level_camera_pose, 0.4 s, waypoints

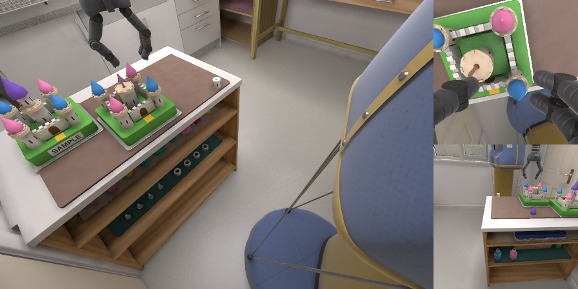R -277 275 558, 0 100 -1, 86 1 51, 62, tips 0 -43 176, 15 42 178, -15 41 178. Camera 1305, -5 79 61, 100 6 0
R431569390500600499586501551062t500500500i500500500m500500500

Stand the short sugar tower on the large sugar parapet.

R463568407501600499586500552063m500501500
